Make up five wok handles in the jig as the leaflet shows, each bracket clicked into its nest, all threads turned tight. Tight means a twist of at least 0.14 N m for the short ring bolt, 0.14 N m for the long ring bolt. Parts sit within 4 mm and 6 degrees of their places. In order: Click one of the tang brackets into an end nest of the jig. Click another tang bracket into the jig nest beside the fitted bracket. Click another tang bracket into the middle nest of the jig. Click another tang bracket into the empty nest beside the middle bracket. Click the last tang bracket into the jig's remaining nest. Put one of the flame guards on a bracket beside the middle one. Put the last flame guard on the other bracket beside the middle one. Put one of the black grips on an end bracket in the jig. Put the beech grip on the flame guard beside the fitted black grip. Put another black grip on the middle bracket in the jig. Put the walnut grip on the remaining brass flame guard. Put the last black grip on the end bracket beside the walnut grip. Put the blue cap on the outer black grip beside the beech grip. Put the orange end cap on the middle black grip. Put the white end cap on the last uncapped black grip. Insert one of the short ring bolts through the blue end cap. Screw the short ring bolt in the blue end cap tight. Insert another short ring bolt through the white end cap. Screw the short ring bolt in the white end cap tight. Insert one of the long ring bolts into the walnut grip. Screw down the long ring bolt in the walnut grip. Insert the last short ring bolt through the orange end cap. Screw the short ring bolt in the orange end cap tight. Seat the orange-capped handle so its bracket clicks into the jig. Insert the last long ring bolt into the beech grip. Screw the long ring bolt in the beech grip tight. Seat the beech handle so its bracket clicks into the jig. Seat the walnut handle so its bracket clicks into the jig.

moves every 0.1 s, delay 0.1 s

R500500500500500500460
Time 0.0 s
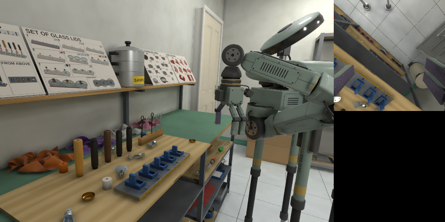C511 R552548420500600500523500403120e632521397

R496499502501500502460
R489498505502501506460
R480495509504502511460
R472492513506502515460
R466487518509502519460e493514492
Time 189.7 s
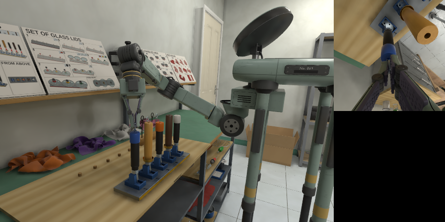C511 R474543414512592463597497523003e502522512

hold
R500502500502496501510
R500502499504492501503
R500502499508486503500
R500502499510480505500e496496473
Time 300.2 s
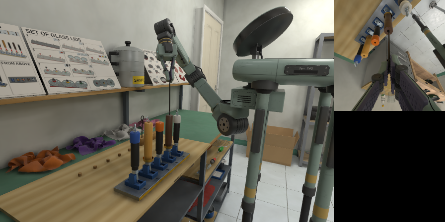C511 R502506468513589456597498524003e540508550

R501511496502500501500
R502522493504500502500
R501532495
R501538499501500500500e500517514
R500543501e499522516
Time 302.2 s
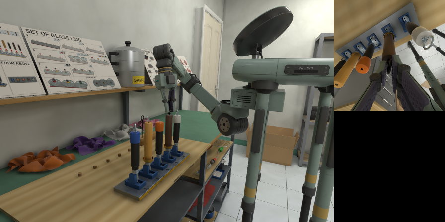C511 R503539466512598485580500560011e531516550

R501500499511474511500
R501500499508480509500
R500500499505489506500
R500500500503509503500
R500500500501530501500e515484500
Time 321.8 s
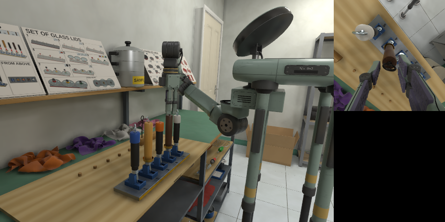C511 R503540466500600500543500410034e522519544

R500500500500449500500e492508497
R500500500500468500500
Re499501500
hold
hold
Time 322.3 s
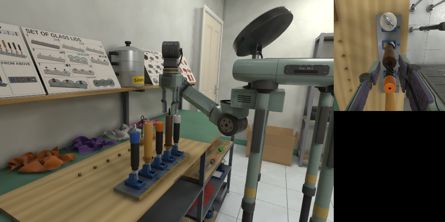C511 R503540466500600500586500450034e519522543

R500500500500500500474
hold
hold
hold
hold
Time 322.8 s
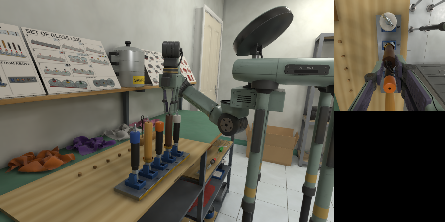C511 R503540466500600500586500450018e519522543

hold
R500500500500503500500
R500500500500522500500
R500500500500541500500e524475507
R500500500500550500500
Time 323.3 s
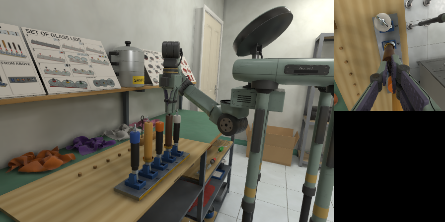C511 R503540465500600500573500431007e521520544

R500500500500551500500e523478503
R500500500500551500500e510492501
R500500501500551500500e504497501
R500500500500551500500e502498501
R500500500500552500500e502498500
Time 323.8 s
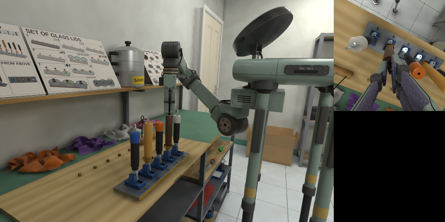C511 R503540466500600500485500401007e531510545

R500500500500551500500e501500500
R500500500500551500500e498502500
R500500500500552500500e497503500
R500500500500552500500e500500500
R500500500500552500500e500500500
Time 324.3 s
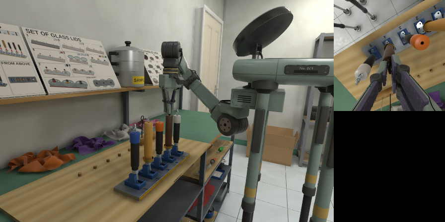C511 R503540466500600500410500457007e531511545

R500500500500552500500e502498500
R500500500500551500500e502498500
R500500500500551500500e499501500
R500500500500550500500e499501500
R500500500500551500500e500500500
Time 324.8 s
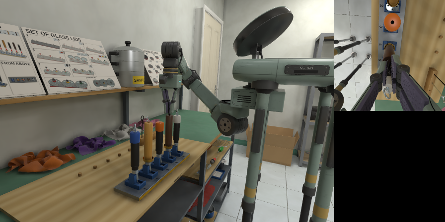C511 R503540466500600500414500551007e531510546

R500500500500551500500e499501500
R500500500500552500500e498502499
R500500500500552500500e500500499
R500500500500552500500e499500499
R500500500500551500500e502497500
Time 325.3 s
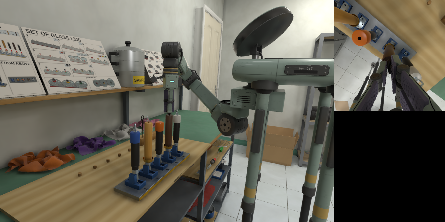C511 R503540466500600500494500600007e531510546

R500500500500551500500e501498499
R500500500500552500500e498501499
R499500500500552500500e499500499
R500500500500551500500e501498499
R500500500500550500500e511489500
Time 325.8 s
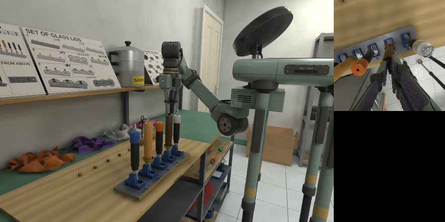C511 R503540466500600500579500561007e531510546

R500500500500552500500e517484499
R500500500500548500500e511490499
R500500500500529500500
hold
R500500500
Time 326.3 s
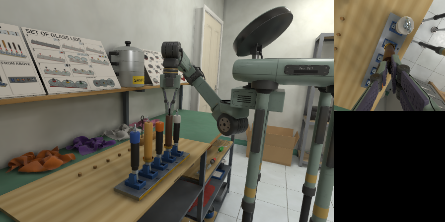C511 R503540465500600500600500490007e537505545

hold
R500500500500499500528
R500500500500493500500e492508501
R500500500500484500500
R499500500500473499500
R500500500500465499500
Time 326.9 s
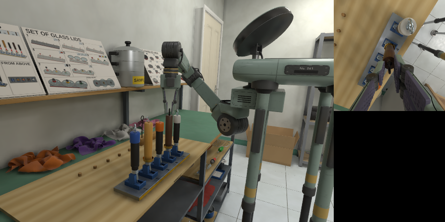C511 R503540466500600500600500507026e532509545

R500500500500455500500e473527498
R500500500500449500500
R500501500500447500500e484516496
R500501500500444500500e495505498
R501500500500444500500e498501499
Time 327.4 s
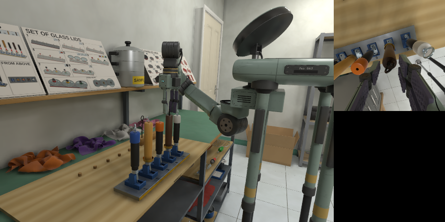C511 R503540466500600500564500577035e522519544

R500500500500445500500e500500500
R500500500500445500500e502498500
R500499500500445500500e503497501
R500499500500445500500e502498501
R500500500500445500500e499501500
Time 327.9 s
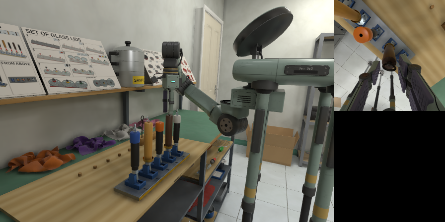C511 R503540466500600500465500594035e522519544

R500501500500445500500e499502501
R500500500500446500500e501499501
R500500500500445500500e502498501
R500500500500446500500e498502500
R500500500500445500500e498503500
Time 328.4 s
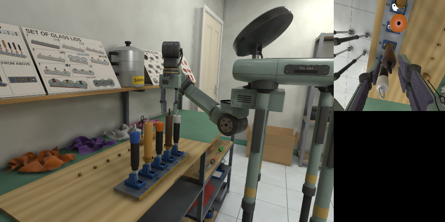C511 R503540466500600500401500517035e522519544

R500500500500444500500e500501500
R500500500500446500500e502498501
R500500500500445500500e500500500
R500500500500444500500e498502500
R500500500500445500500e499501500
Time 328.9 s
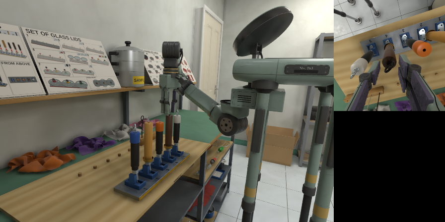C511 R503540466500600500435500424035e522520544

R500500500500445500500e502498500
R500500500500445500500e503497500
R500500500500444500500e499501499
R500500500500445500500e498501499
R500500500500446500500e494506498
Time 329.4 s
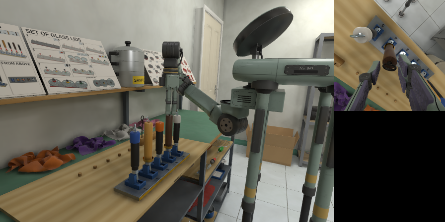C511 R503540466500600500534500406035e522520544

R500500500500449500500e493507497
R500500500500468500500
R500500500500489500500
hold
hold
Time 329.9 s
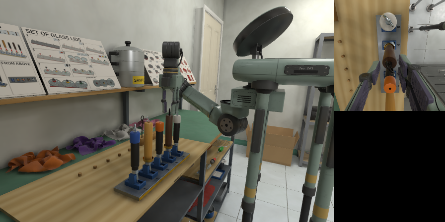C511 R503540466500600500587500450035e519523543

R500500500500500500474
hold
hold
hold
hold
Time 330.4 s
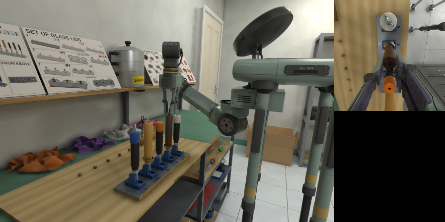C511 R503540466500600500587500450019e519523543

hold
R500500500500504500500
R500500500500522500500e515484505
R500500500501541500500
R500500500500550500500
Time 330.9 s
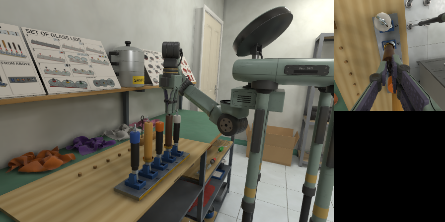C511 R503540465500600500573500431008e522520544

R499500500500551500500e523478504
R500500501500550500500e515486502
R500500500500552500500e506495501
R500500500500551500500e498502501
R500500500500551500500e499502501
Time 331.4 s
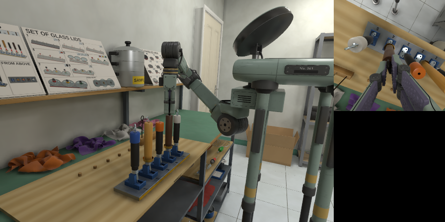C511 R503540465500600500484500401008e531510545

R500500500500550500500e501500501
R500500500500550500500e500501500
R500500500500552500500e501500501
R500500500500551500500e500500500
R500500500500552501500e497503500
